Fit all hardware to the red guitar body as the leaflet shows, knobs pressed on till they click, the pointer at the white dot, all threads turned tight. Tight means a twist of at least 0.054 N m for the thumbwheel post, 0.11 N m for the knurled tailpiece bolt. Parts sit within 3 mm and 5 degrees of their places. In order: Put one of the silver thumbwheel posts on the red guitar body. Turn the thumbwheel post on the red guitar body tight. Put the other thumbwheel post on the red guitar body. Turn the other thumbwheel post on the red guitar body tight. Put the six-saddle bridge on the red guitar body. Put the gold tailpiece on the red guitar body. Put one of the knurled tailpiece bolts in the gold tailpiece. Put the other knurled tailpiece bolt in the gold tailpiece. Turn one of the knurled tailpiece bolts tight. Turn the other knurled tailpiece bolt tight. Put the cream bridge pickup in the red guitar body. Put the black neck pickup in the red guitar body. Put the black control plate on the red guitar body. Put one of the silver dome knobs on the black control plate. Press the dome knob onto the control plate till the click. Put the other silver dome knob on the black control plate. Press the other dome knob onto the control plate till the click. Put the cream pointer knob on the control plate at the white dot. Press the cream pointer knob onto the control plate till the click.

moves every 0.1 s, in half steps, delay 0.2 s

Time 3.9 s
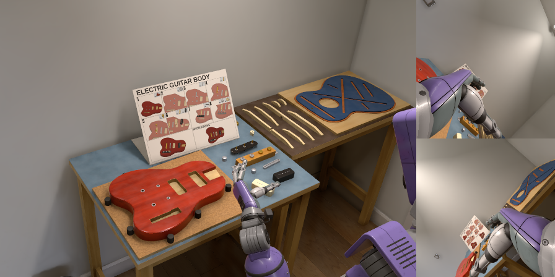C535 R694732583402501482482503598096t515488623i521606624m504606625r487607622e764788521 L555726524556491582582521446096t515512623i521394624m504394625r487393622e583800451

hold
R500496500 L500496500
R500488500e500490500 L500488500e495486482
R500476498e500478500 L500476498e493472472
R500466498e500468498 L500466498e495460472
R500458500e502460500 L500458500e493454476
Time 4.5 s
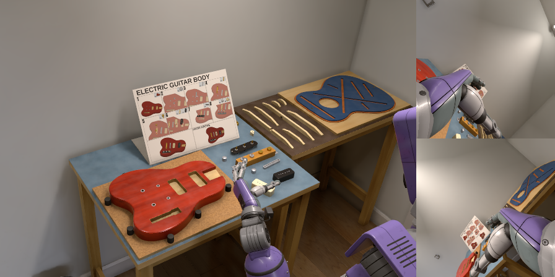C535 R694729583402501482482503598096t515488623i521606624m504606625r487607622e764786522 L555723524556492582581521446096t515512623i521394624m504394625r487393622e582797448

R500450500e504454504 L500450500500500500500e489448478
R500444500502500500500e506450506 L500444500e487446481
R500450500e504454504 L500450498e493450484
R500458500e502460500 L500458500e497456488
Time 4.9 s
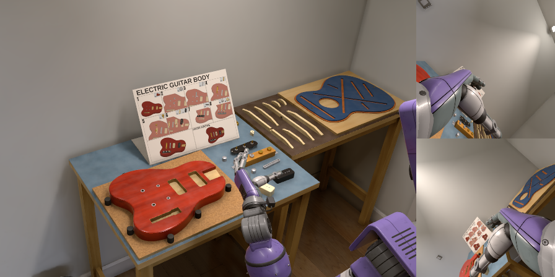C535 R694716583402501482482502598096t515488623i521606624m504606625r487607622e765776523 L555711524557491582581522446096t515512623i521394624m504394625r487393622e579785443

R500460500e500462500 L500458500e496458490
R502458500e500460502 L500456500502500500500e496456490
R502460500e500462500 L500460500e500458490
R500458500e500460498 L500460500e500456490
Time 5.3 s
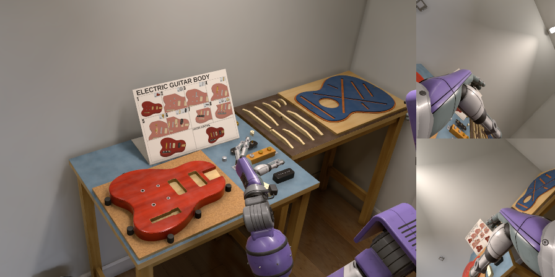C535 R694708583402501482482502598096t515488623i521606624m504606625r487607622e765766523 L555702524557491582581522446096t515512623i521394624m504394625r487393622e578775441

R500456500e500456498 L500456500e500452492
R500454500e502454498 L502454498e498450492
R500454500e502456498 L502454498e498452490
R500458498e500458498 L500458500e500452490
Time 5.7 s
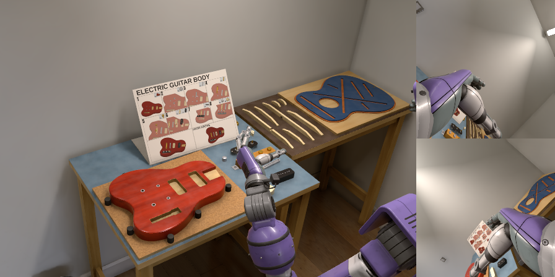C535 R694699583402501482482502598096t515488623i521606624m504606625r487607622e765757523 L555693524557491582581522446096t515512623i521394624m504394625r487393622e578765439

R500460500e500460496 L500460500e502454492
R500460500e500458494 L500460500e504454492
R500458500e500456494 L500458500e505450488
R500462500e500458492 L500464500e505452486
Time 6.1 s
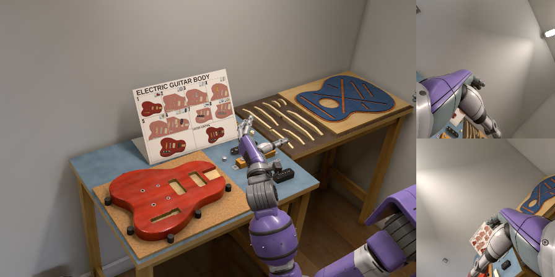C535 R694689583402501482482502598096t515488623i521606624m504606625r487607622e765747523 L556683524557491582581522446096t515512623i521394624m504394625r487393622e578754437

R500468502e500460490 L498470500e509454486
R500480502e499464484 L498480502498500500500e515460487
R498494502498500500500e503478488 L498494504e509474488
R498502502 L498504504e500492490
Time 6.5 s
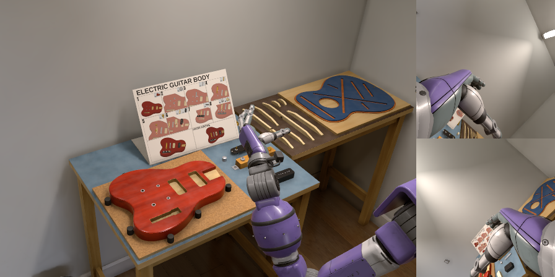C535 R694682583402501482482502598096t515488623i521606624m504606625r487607622e765738521 L555676524557491582581522446096t515512623i521394624m504394625r487393622e580744434

R498504502 L500504502e496500496
L502494498500500500500e498498500
hold
hold
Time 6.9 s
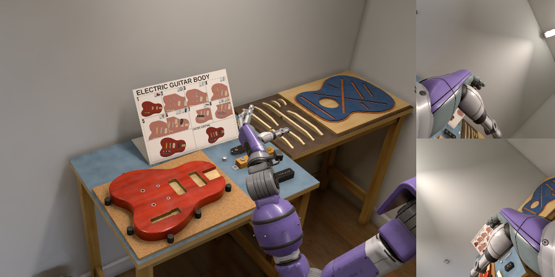C535 R693683583402501482482503598096t515488623i521606624m504606625r487607622e765738520 L555677524557492582581521446096t515512623i521394624m504394625r487393622e581743433

B502501501
B507503506
B515508514
B525512521
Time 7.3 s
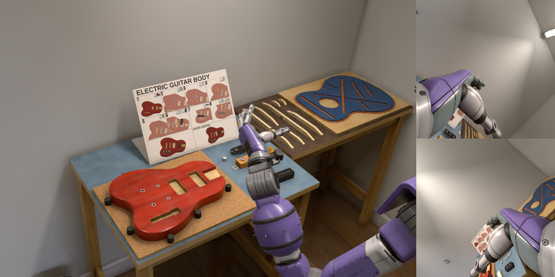C535 R691683584402500481481503598096t515488623i521606624m504606625r487607622e763738521 L553677524556492583582521447096t515512623i521394624m504394625r487393622e580743433

B533517528
B540521534
B546524539
B552527544
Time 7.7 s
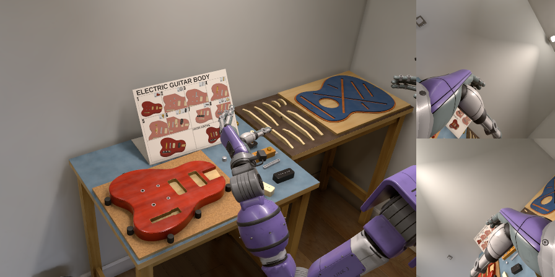C535 R664683594404501472472503596096t515488623i521606624m504606625r487607622e745738536 L532677521548492587587521455096t515512623i521394624m504394625r487393622e569743433

B555529547
B558531551
B559532552
B559532552
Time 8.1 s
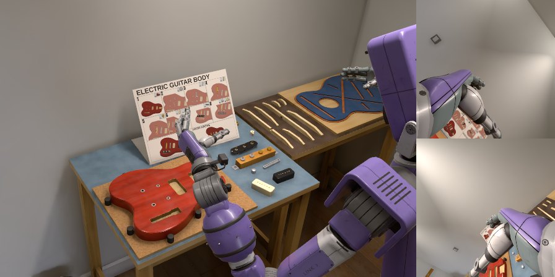C535 R625683603408501460460503591096t515488623i521606624m504606625r487607622e709738557 L504677514536492593592521466096t515512623i521394624m504394625r487393622e549743431

B558531551
B556529548
B553528545
B549526542
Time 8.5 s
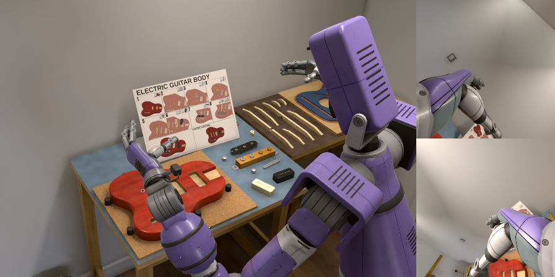C535 R576683607416501446446503584096t515488623i521606624m504606625r487607622e667738575 L471677500521492597596521481096t515512623i521394624m504394625r487393622e529743425

B542522537
B536518531
B528514524
B520510517
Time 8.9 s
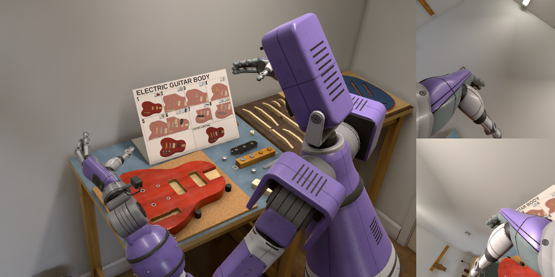C535 R538683604423501436436503577096t515488623i521606624m504606625r487607622e634738584 L446677485509492599597521493096t515512623i521394624m504394625r487393622e514743419

B511505510
hold
hold
hold
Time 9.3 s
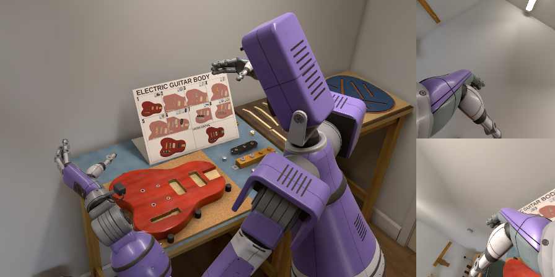C535 R530683603425501434434503575096t515488623i521606624m504606625r487607622e624738585 L441677482507492599598521495096t515512623i521394624m504394625r487393622e510743416

hold
hold
hold
Ri498500500m500487500r500495501
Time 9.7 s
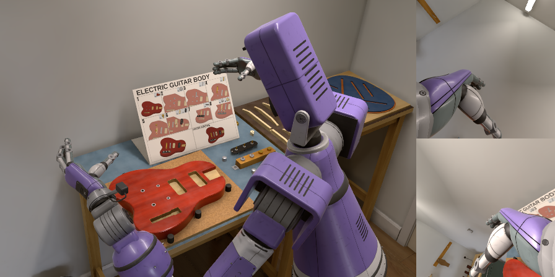C535 R531683603425501434434503575096t515488623i521606624m504606625r487607622e624738585 L442677482507491599598521495096t515512623i521394624m504394625r487393622e510743417

Ri496500500m500461491r500472499
Ri495500500m501443468r501440477
Rm502453453r502441452
Ri498500500m502476459r505466451
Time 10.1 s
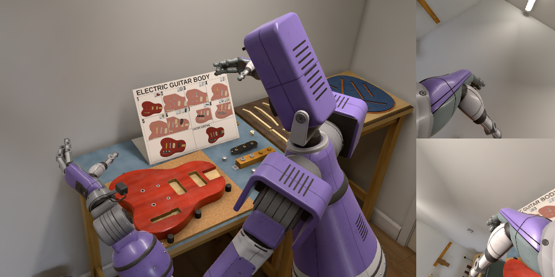C535 R531683603425501434434503575084t515488623i517606624m504567616r485575619e624738585 L442677482507492599598521495096t515512623i521394624m504394625r487393622e510743417

Rr502491467
Rr500499487
Rr500500494
hold
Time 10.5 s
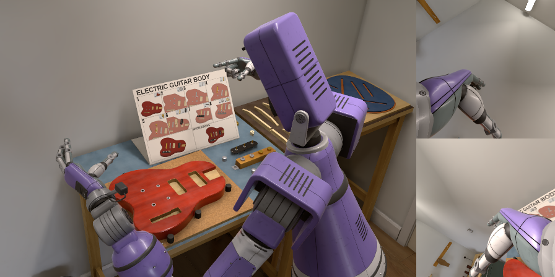C535 R531683603425501434434503575072t515488623i516605624m506543575r490540568e624738585 L442677482507492599598521495096t515512623i521394624m504394625r487393622e510743417

R500494498496498502500r500500499
R498482492488496507500e500498502
R497468484479492513500e502496502
R499454478469488519500e500496504
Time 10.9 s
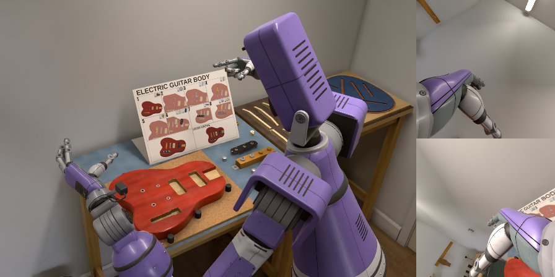C535 R530680602426494433432505574072t515488623i516605624m506543575r490540566e624738586 L442677482507492599598521495096t515512623i521394624m504394625r487393622e510743417

R501442476457482522500e498496506
R503432476447478524500e498494506
R507422482435474527500e498492508
R512422491423468527500e500492508
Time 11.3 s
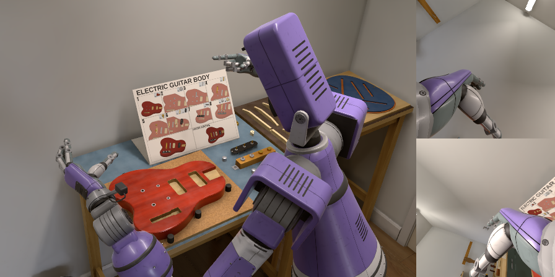C535 R531664597440458432421516559072t515488623i516605624m506543575r490540566e624736587 L442677482507491599598521495096t515512623i521394624m504394625r487393622e510743417

R516424505413462526500e500492508
R515428521403458524500e498490508
R508444538393454519500e498490508
R502462554381450517500e500488510
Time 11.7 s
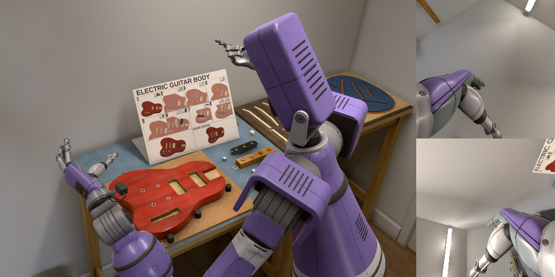C535 R535647600469411465405526517072t515488623i516605624m506543575r490540566e624734589 L442677482507492599598521495096t515512623i521394624m504394625r487393622e510743417

R489488568375448513500
R473520573372446509500
R459552572366446504500
R445586562362450498500
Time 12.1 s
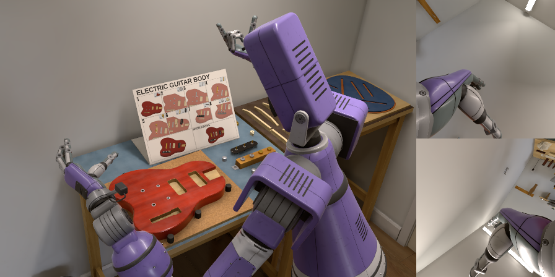C535 R533645616478409536406509466072t515488623i516605624m506543575r490540566e623731591 L442677482507491599598521495096t515512623i521394624m504394625r487393622e510743417

R438616541360456492500
R441642519360464486500
R450664500369476476500
R468682493384492461500
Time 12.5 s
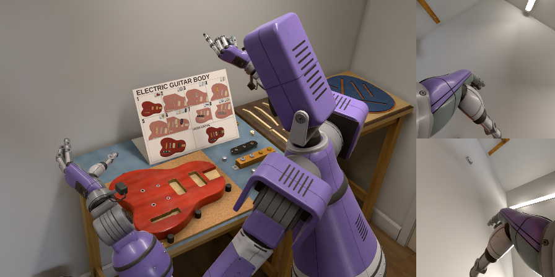C535 R519676628452493588421459454072t515488623i516605624m506543575r490540566e623728593 L442677482507492599598521495096t515512623i521394624m504394625r487393622e510743417

R498694498410506442500e506488504
R532700511439510427500e506502496
R563700523455508420500e511514488
R591692524445510430500e515526477
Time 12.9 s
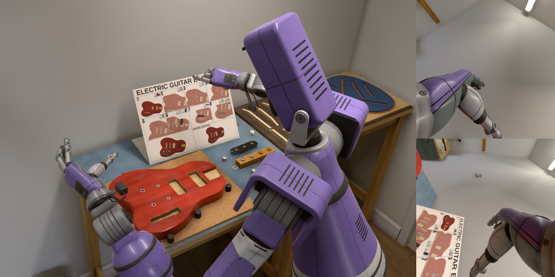C535 R521722628471562573404478480072t515488623i516606624m506543575r490540566e625727594 L442677482507492599598521495096t515512623i521394624m504394625r487393622e510743417

R600656512428522459500e520536465
R588610498425532485500e522536461
R572578491432536497500
R559554488444536502500
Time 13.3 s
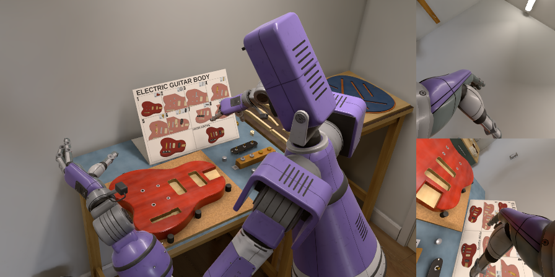C535 R540752628497592539400498498072t515488623i516606624m506543575r490540566e629734586 L442677482507492599598521495096t515512623i521394624m504394625r487393622e510743417

R546540490456530502500
R536528492468522503500
R524518495480514501500
R510508498490508500500
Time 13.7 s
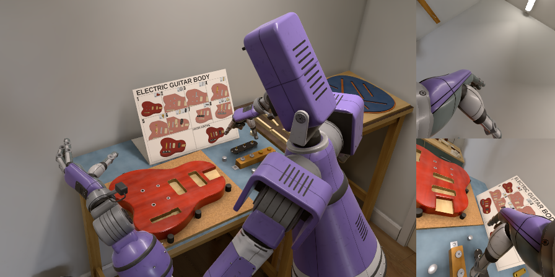C535 R552763624500600503402499521072t515488623i516606624m506543575r490540566e632739580 L442677482507492599598521495096t515512623i521394624m504394625r487393622e510743417

R502502500
hold
R500500500500500500500
hold
R500506500500496500500t500505501i500496501 L498508492500498498500
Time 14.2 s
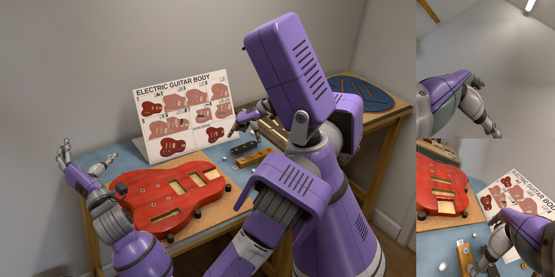C535 R553763624500600500403500523072t515488623i516606624m506543575r490540566e633739579 L442677482507491599598521495096t515512623i521394624m504394625r487393622e510743417

R500522500500490500500t500510501i500490501 L493524478500494494500
R500536500500482500500t500511501i500489501 L490540464498490490500
R500542500500478500500t500511500i499487497 L488552449499488488500
R500542500500478500500t500511495i499487489 L490560442499486486500
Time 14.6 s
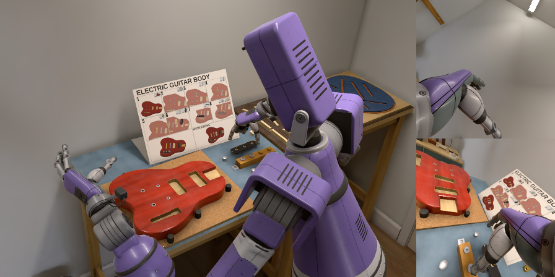C535 R553768624500600500401500516058t515497624i516596625m506543575r490540566e632739579 L440682477502492600599517499096t515512623i521394624m504394625r487393622e514745415

R500536500500484500500t500512488i501486483 L493564438497484484500
R500524500500492500500t500512483i501489486 L495562438497484484500
Rt501509487i502490493 L499564438499486484500
Rt501511492i501490498 L503564438499486486500
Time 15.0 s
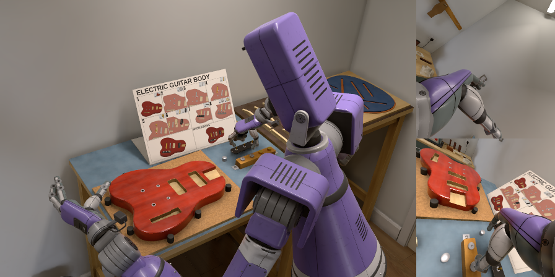C535 R553775624500600500400500504034t516512614i516578609m506543575r490540566e632740579 L438695464490494599599506510096t515512623i521394624m504394625r487393622e525749411

R500500498t500506499i500498499 L507562438497484486500
Rt500509497i501491496m500500498r500500498 L511560438497484484500
Rt500501500i500498500m500500499r500501500 L512554444499486486500
Rt501501499r500500501 L512546452499488488500
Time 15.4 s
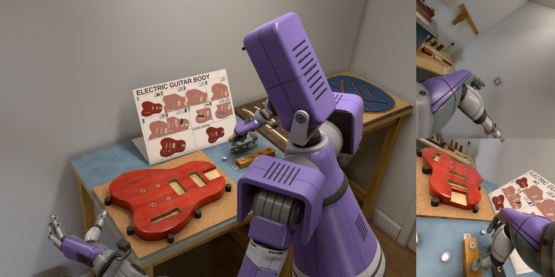C535 R553776624500600500400500504017t516523606i517568606m506543574r490540565e632740579 L439711449477498597597494523096t515512623i521394624m504394625r487393622e536751408

Rt501500501m500500501r500500501 L512538462498492490500
Rt501505499i501495499m499500500r500500499 L509524476500494494500
Rt501512496i502488495m500500497r500500497 L505512488
Rt500501500i500501500m500500501r500499500
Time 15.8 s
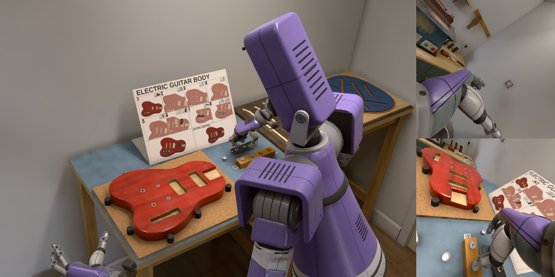C535 R553776624500600500400500504016t517524606i517567607m506543574r490540566e632740579 L441718442471500596595488529096t515512623i521394624m504394625r487393622e544753407

Rr500500501 L498500500
Rm500500502
hold
hold
